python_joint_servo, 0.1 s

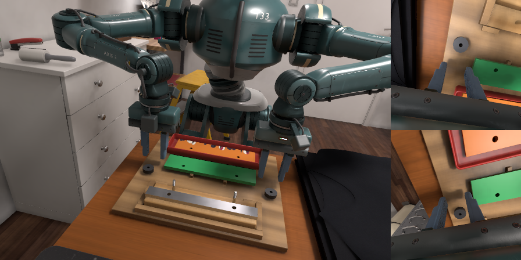R joints 85 42 -95 110 84 -83 -111, 418 -148 47, 0 1 -100, 0 100 1, 35. L joints 92 39 -104 110 -93 77 71, 418 137 47, 1 0 -100, 0 -100 0, 35. Torso joints 300. Base. Camera 936 34 400, -88 -14 -46, -20 98 8
right.servo_j([1.482, 0.728, -1.661, 1.926, 1.459, -1.449, -1.933])
right.gripper.move(0.035)
left.servo_j([1.607, 0.679, -1.812, 1.918, -1.624, 1.352, 1.237])
left.gripper.move(0.035)
torso.move(0.300)
base.move(0.000, 0.000, 0.000)

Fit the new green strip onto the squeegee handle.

right.servo_j([1.467, 0.719, -1.667, 1.919, 1.442, -1.437, -1.929])
left.servo_j([1.590, 0.671, -1.819, 1.911, -1.641, 1.339, 1.241])
